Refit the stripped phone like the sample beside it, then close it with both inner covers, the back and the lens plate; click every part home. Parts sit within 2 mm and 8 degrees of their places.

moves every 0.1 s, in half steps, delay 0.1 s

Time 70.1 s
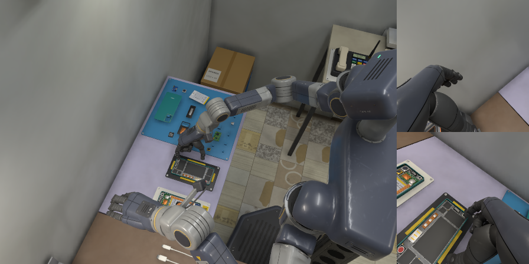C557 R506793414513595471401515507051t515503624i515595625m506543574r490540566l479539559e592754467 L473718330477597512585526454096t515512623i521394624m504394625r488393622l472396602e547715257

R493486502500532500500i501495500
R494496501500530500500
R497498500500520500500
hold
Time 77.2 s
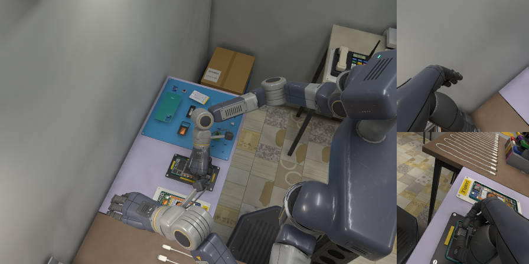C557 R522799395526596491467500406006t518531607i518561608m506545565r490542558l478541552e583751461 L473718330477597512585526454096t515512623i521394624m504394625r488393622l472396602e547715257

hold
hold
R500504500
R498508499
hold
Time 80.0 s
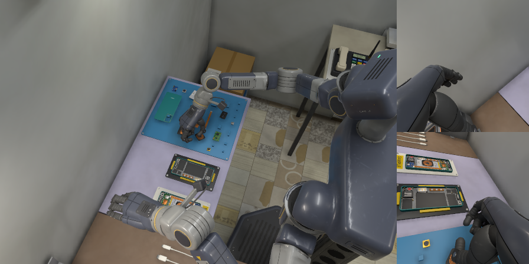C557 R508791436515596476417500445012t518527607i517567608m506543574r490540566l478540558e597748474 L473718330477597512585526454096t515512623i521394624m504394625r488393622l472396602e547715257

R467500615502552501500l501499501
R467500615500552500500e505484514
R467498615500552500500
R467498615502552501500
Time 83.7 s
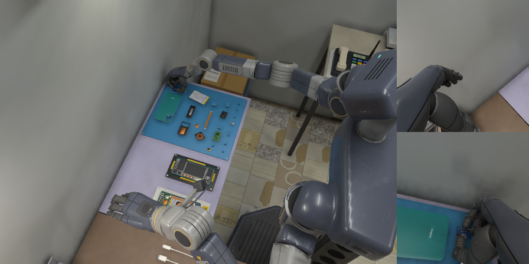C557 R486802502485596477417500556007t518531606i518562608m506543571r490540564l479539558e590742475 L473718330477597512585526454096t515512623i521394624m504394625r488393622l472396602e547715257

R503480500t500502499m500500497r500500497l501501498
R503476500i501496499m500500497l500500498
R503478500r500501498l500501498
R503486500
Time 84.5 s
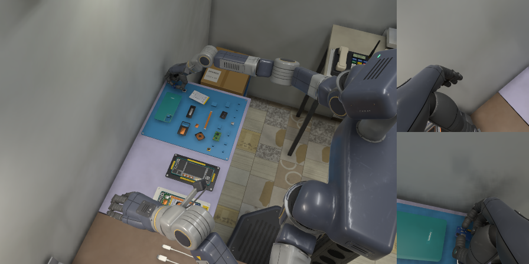C557 R487798502485596477417500555006t518531607i518561609m507543567r490541560l479541554e591740476 L473718330477597512585526454096t515512623i521394624m504394625r488393622l472396602e547715257

hold
hold
R501498498
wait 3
R511488476500498500500e517498510
R521478451498496499500
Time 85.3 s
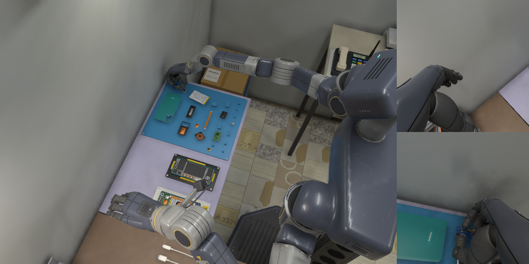C557 R486797502485596477417500555006t518531607i518561609m507543567r490541560l479541554e591740476 L473718330477597512585526454096t515512623i521394624m504394625r488393622l472396602e547715257

R532482424497496498500
R538490401498496496500
R543496385498494496500
R546498377496494495500i501495497e535526496
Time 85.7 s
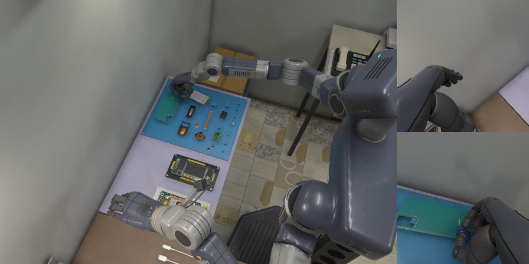C557 R494794483488596476415502553006t518531607i518561609m507543567r490541560l479541554e600743479 L473718330477597512585526454096t515512623i521394624m504394625r488393622l472396602e547715257

R549498374496494495500e528524493
R549500374496492495500m500501499r500501499l500500499e518526489
R547500373496492495500t499503498i501494497m500501498r500501498e509526484
R547500373496494495500l500500498e502524481
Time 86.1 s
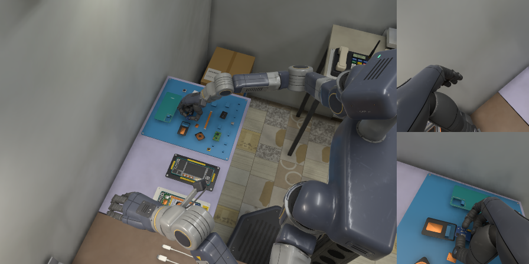C557 R504794455492596473413506548006t518531607i518561608m507544567r490541559l478541554e608750477 L473718330477597512585526454096t515512623i521394624m504394625r488393622l472396602e547715257

R547500373496494495500m500500498e494524478
R547500376496494495500e486524475
R547500376496492495500e479522472
R546500377498492496500e471520469
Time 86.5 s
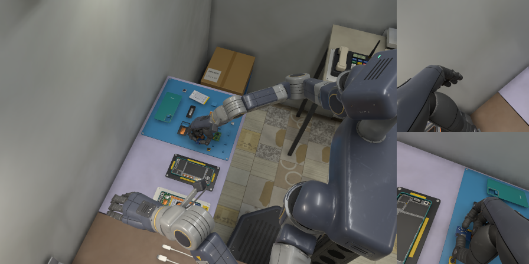C557 R514794427496596471411510545006t518531607i518561608m507544565r490542558l478541552e607755473 L473718330477597512585526454096t515512623i521394624m504394625r488393622l472396602e547715257

R541502391498494496500
R535506409498496496500
R527516437
R517524463500498497500t500502499i501495498
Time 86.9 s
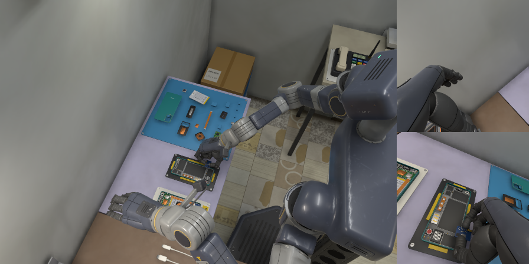C557 R523795404500595470410513541006t518531607i518561608m507544564r490542558l478541552e601760465 L473718330477597512585526454096t515512623i521394624m504394625r488393622l472396602e547715257

R509522484m500500501
R504516495t500501499i501496498m500500502r500500501l501500501
R502510501l501500502
R502502501m500500502r500500502
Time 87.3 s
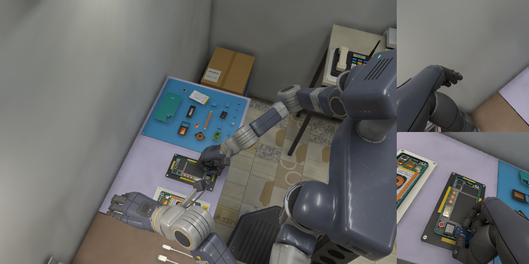C557 R524800401501595470410514540006t518531607i518561608m507544566r490542559l479541553e601762462 L473718330477597512585526454096t515512623i521394624m504394625r488393622l472396602e547715257

hold
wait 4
R500498503
Re498494506
hold
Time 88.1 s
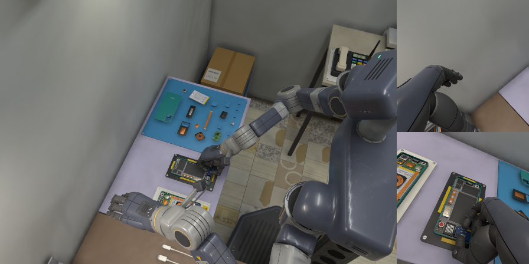C557 R524800401501595470410514540007t518531607i518561608m507544567r490542560l479541554e601763462 L473718330477597512585526454096t515512623i521394624m504394625r488393622l472396602e547715257

hold
R504500501
R504502501
R504506498
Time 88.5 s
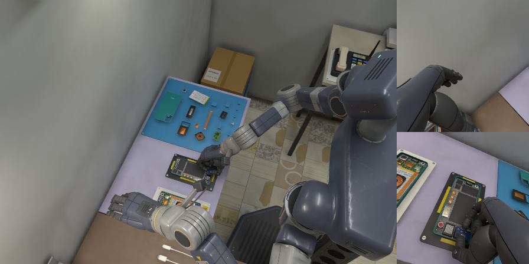C557 R524800401501595470410514540007t518531607i518561608m507544567r490542560l479541554e601762463 L473718330477597512585526454096t515512623i521394624m504394625r488393622l472396602e547715257

R504506498
hold
Ri500498499
Rt500500501i500499500
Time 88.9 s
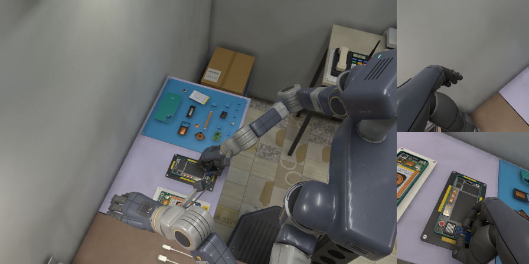C557 R524801401501595470410514540006t518531607i518561608m507544567r490542560l479541554e601762462 L473718330477597512585526454096t515512623i521394624m504394625r488393622l472396602e547715257

Rt500498500i500501500
Rt500496501i500503500
hold
Rt500497500i500503500
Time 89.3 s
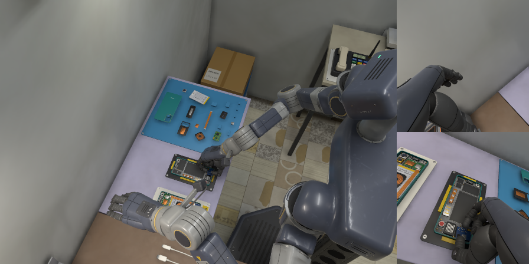C557 R524801401501595470410514540009t518529607i518563608m507544567r490542560l479541554e601762462 L473718330477597512585526454096t515512623i521394624m504394625r488393622l472396602e547715257

hold
hold
R502500501499502502500
hold
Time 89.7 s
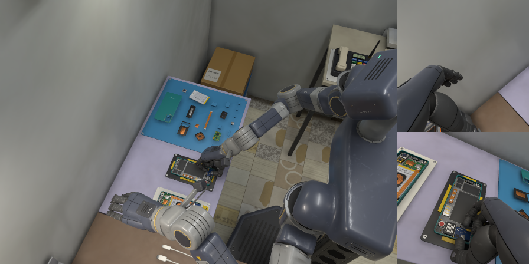C557 R524801401501595470410514540012t519527607i518565608m507544567r490542560l479541554e601762462 L473718330477597512585526454096t515512623i521394624m504394625r488393622l472396602e547715257

R503494500500500500500
R503488500t499499501
R504478515500498503500t499502499i500499499m500499507r500498506l500498505
R506470539502494507500t499504498i500496498m500499505r500499504l500499504
